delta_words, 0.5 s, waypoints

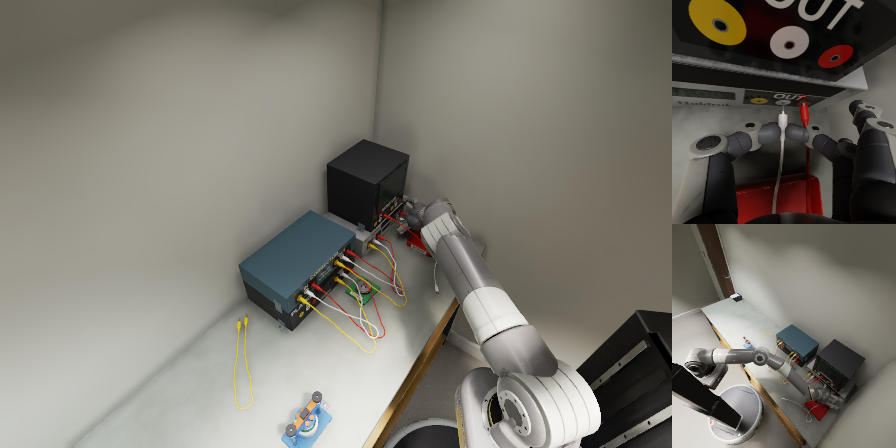R 296 975 1115, -28 71 64, 66 -35 67, 4, tips 0 -16 158, 30 94 177, 0 11 161, -30 94 177. Base. Camera 1017, 0 67 75, 100 1 0

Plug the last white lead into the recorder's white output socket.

R left 3 away 1 tipaway 0 close 4t500511493i500500499m500480486r500501499 B500500500
